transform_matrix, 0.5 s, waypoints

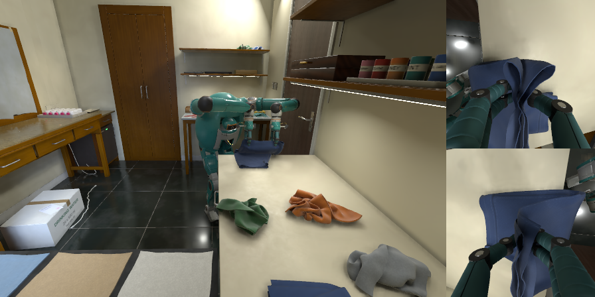R 443 -21 908, 23 -10 -97, -90 35 -25, 0, tips 0 -8 143, 12 9 146, -12 9 146. L 515 141 905, 22 -10 -97, 88 -41 24, 0, tips 0 7 143, 12 -9 145, -12 -9 145. Base. Camera 1477 -728 1347, -83 42 -36, 45 89 1
right matrix: -0.368 -0.902 0.227 0.443 -0.930 0.354 -0.098 -0.021 0.008 -0.247 -0.969 0.908; gripper: 0.000; thumb: 0.000 -0.008 0.143; index: 0.012 0.009 0.146; middle: -0.012 0.009 0.146
left matrix: 0.419 0.880 0.224 0.515 0.908 -0.407 -0.097 0.141 0.006 0.244 -0.970 0.905; gripper: 0.000; thumb: 0.000 0.007 0.143; index: 0.012 -0.009 0.145; middle: -0.012 -0.009 0.145
base: 0.000 0.000 0.000

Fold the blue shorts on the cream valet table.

right matrix: -0.368 -0.901 0.231 0.441 -0.930 0.354 -0.100 -0.020 0.009 -0.251 -0.968 0.910; thumb: 0.000 0.001 0.139; index: 0.012 0.001 0.142; middle: -0.012 0.001 0.142
left matrix: 0.418 0.879 0.228 0.513 0.908 -0.407 -0.098 0.142 0.007 0.248 -0.969 0.906; thumb: 0.000 -0.014 0.130; index: 0.012 0.009 0.136; middle: -0.012 0.009 0.136
base: -0.001 0.001 -0.001
